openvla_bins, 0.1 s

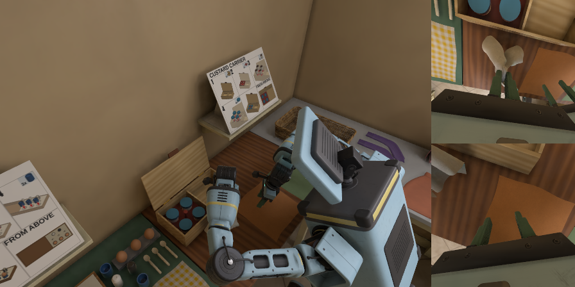R 208 266 1275, -31 69 66, 17 -64 75, 51. L 38 274 1123, 0 76 65, 66 -49 57, 9. Base. Camera 1141, 0 -76 -65

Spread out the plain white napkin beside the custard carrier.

128 128 128 128 128 128 117 125 123 125 128 128 128 0 128 128 128
